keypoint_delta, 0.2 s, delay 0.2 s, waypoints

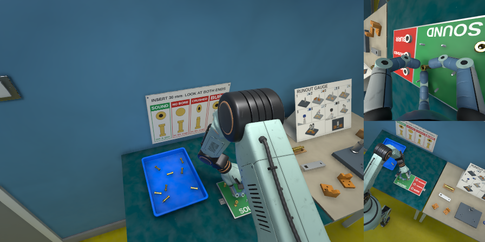R 279 699 412, 69 70 -18, -68 71 16, 19, tips 0 -17 132, 16 9 133, -16 8 133. Base. Camera 732, 0 63 78, 100 0 0

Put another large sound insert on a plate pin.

R495478501498501496493506505t500500500i500500500m500500500
